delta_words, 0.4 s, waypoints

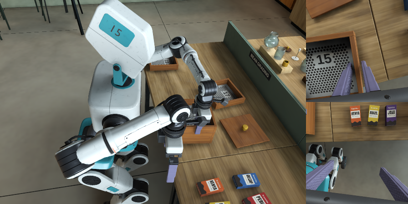R 83 747 469, 0 100 0, 2 0 -100, 128. L 243 920 753, -1 100 0, 5 0 -100, 25. Base. Camera 1029, 3 70 71, 100 -4 0

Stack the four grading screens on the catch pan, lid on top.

R right 0 L up 4 tipaway 1 open 15 B500500500
